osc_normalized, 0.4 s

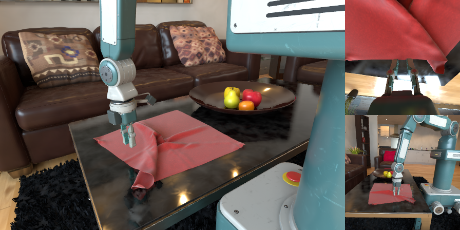R 458 200 504, 0 -1 -100, -96 -27 0, 18. Base. Camera -49 347 790, 80 -46 -38, -52 -85 -5

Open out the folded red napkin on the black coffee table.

[-0.050, 0.090, -0.162, 0.005, -0.004, -0.042, 0.48, 0.000, 0.000, 0.000]
